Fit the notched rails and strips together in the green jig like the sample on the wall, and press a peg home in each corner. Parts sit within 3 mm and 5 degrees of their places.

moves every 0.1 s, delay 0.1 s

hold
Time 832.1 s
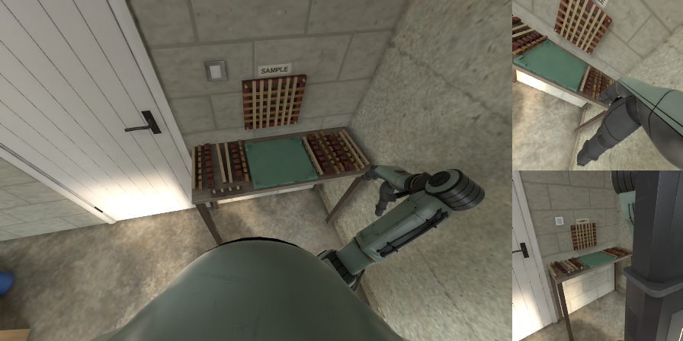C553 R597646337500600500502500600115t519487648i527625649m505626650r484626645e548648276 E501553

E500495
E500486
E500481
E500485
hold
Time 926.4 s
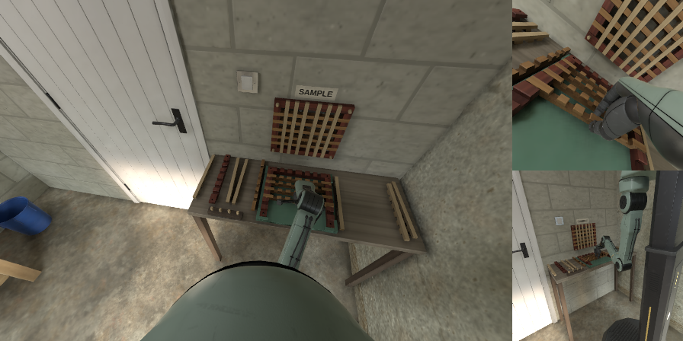C549 R544689371502600507522493597002t519542649i521572650m508554576r487551568e506665265 E501549

R500501502496500500500
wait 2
Rt503510497i502490497
R500500500t501504499i500495499
Rt499500500i499500500
Rt500499500i500501500
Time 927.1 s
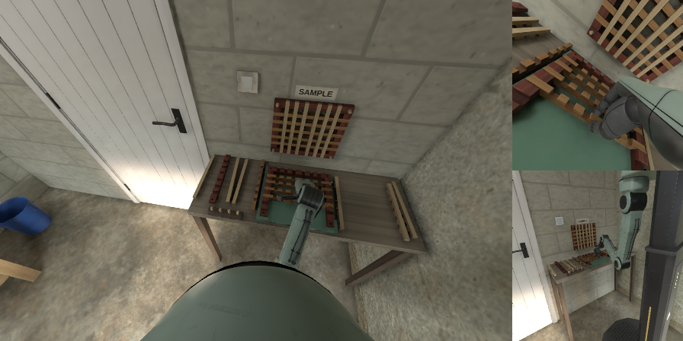C549 R544689372502600504522496598004t519540649i521573651m508554576r487551568e507665267 E501549

R500501500
Rt500499500i500501500
Rt500498500i499502500
Rt500497500i499503500
Rt500498500i500502500
Ri500500499m500499506r500498505
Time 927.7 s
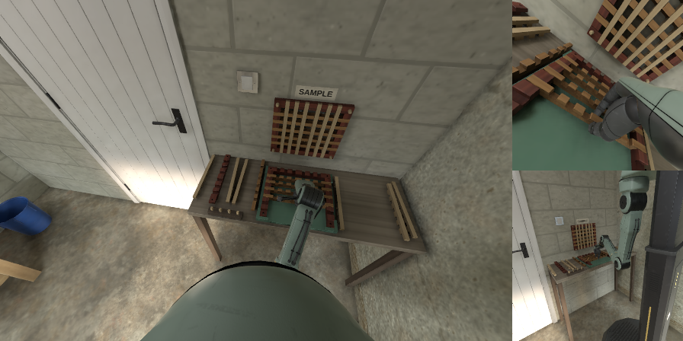C549 R544690372502600504522496598008t519538649i521576650m508554576r487551568e507665267 E501549

Ri500499500m500499505r500497508
R500497500m500499509r500497508
R500493500r500499507
R500488500m499501505
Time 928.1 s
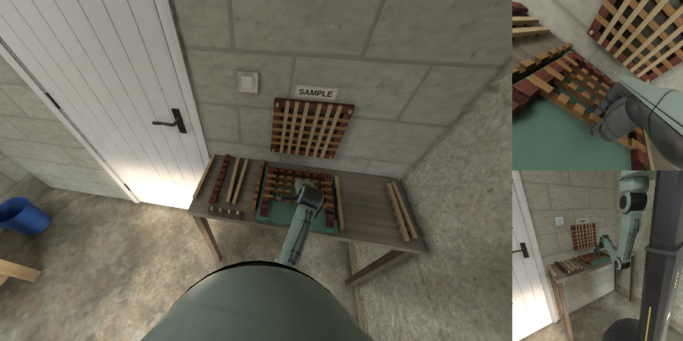C549 R544689372502600504522496598007t519537649i521575650m509552583r487548576e507665267 E501549

R500483500m499500503
R494479504500494501500m500500503r500500501
R485478509500485501500r500500501
R477484514500477500500m500500502
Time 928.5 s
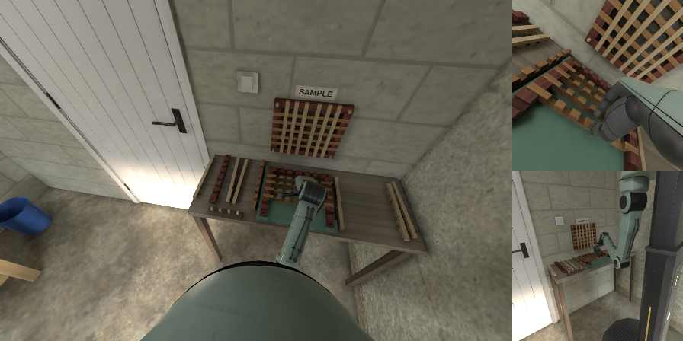C549 R542681373501600504515496599007t519537649i521575650m508552588r487548579e510663272 E501549

R472491518500472500500
R470496519501469501500
R469499520501469501500
R470500520501469501500
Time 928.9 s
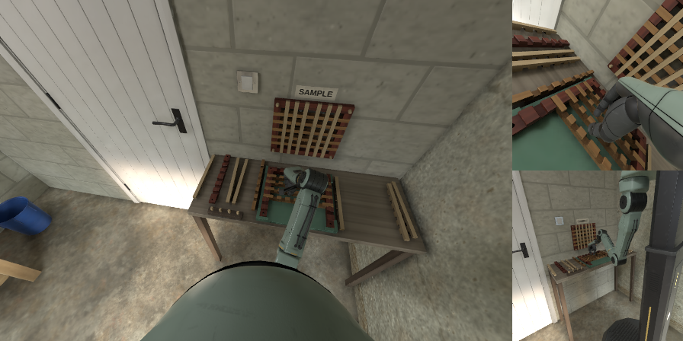C549 R530677381500600505472495596007t519537649i521575650m508552589r487548580e513660281 E501549

R470500519501469502500
R469500519501469502500
R469500520501469501500
R469501520500469501500
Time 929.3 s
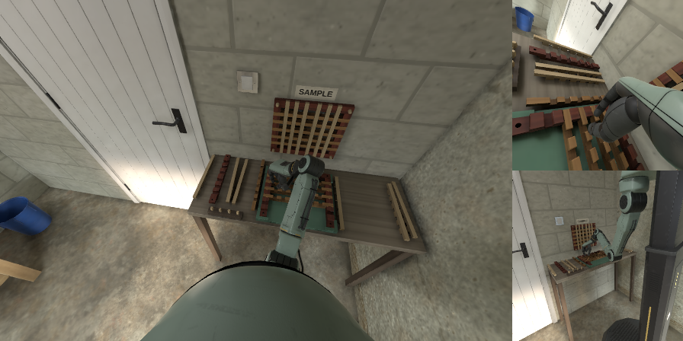C549 R516677389496600505432494573007t519537649i521575650m508552589r487548580e515653295 E501549

R469503520500469502500
R471506519500471502500
R475510517500474501500
R479513513501479501500
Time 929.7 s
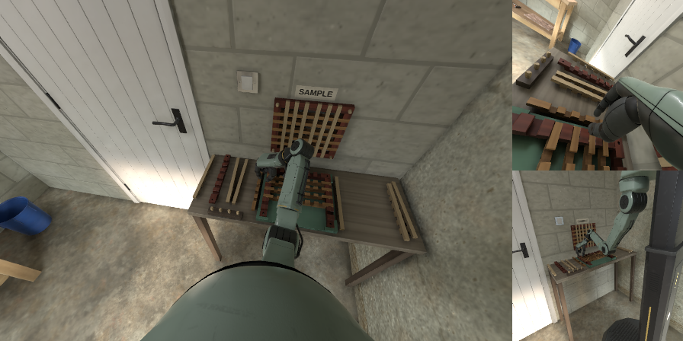C549 R503679397493600502407493536007t519537649i521575650m508552589r487548580e515642311 E501549

R485516509501486501500
R492513504500492501500
R497506501
R500501500
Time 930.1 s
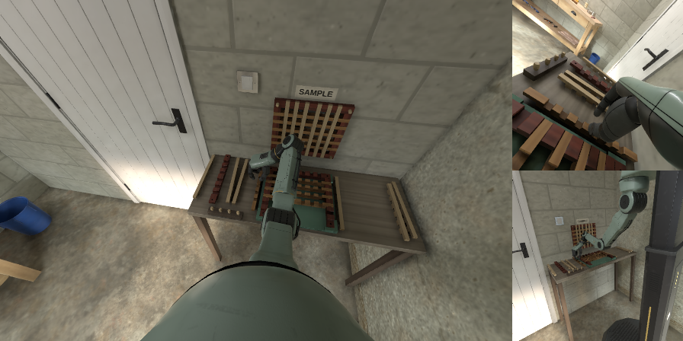C549 R497685401491600501402491517007t519537649i521575650m508552589r487548580e514637317 E501549

hold
hold
hold
R501504501
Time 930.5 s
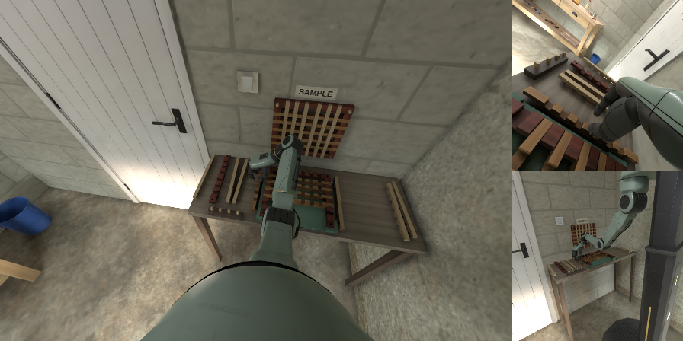C549 R498685401491600501402491517007t519537649i521575650m508552589r487548580e514637317 E501549

R501508501
R501508500
R500506500
R498504501
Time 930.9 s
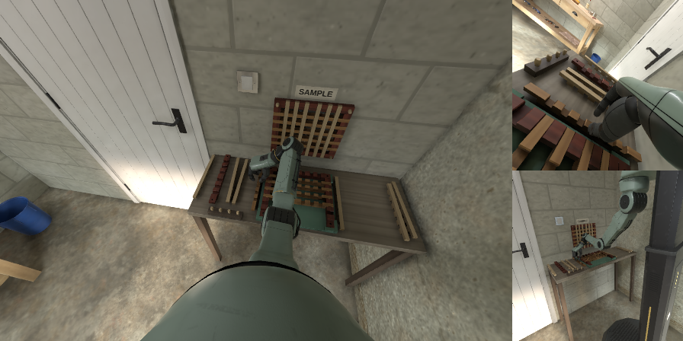C549 R498688401491600501402491517007t519537649i521575650m508552589r487548580e514637317 E501549

R496501501
R494500501
R493501501
R494501501
